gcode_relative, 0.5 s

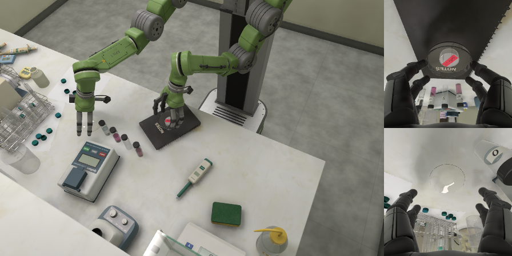R 754 -347 55, 27 -28 -92, 73 68 0, 120, tips 18 -68 147, 18 68 147, -18 68 147, -18 -68 147. L 602 -52 53, 37 -17 -91, 43 90 0, 83, tips 18 51 146, 18 -48 147, -18 -46 147, -18 46 147. Camera 1068 369 932, -45 -30 -84, -48 88 -5

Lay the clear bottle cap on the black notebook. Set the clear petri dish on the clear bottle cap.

T1 G91 G1 X-0.3 Y0.0 Z-28.5 A0.0 B0.0 C0.0 S86.0
T1 M100 (thumb) 0.0 10.4 0.3
T1 M100 (index) 0.0 -17.2 0.2
T1 M100 (middle) 0.0 -17.1 0.2
T1 M100 (ring) 0.0 17.2 0.2
T2 G91 G1 X0.4 Y-0.1 Z6.8 A0.0 B0.0 C0.0 S92.7
T2 M100 (thumb) 0.0 7.9 -0.1
T2 M100 (index) 0.0 -8.2 0.0
T2 M100 (middle) 0.0 -7.7 0.0
T2 M100 (ring) 0.0 8.2 0.0
